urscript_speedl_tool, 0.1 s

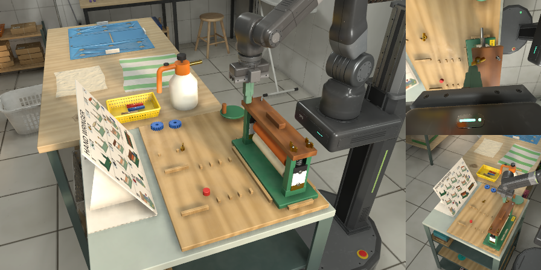R 129 523 949, 1 100 0, 95 -1 33, 0. Base. Camera 741, -1 57 82, 100 2 0

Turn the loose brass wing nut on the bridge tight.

speedl(in_tool([0.052, -0.002, -0.015, 0.00, 0.00, 0.00]), a=5)
rq_move(255)
set_base([0.000, 0.000, 0.00])
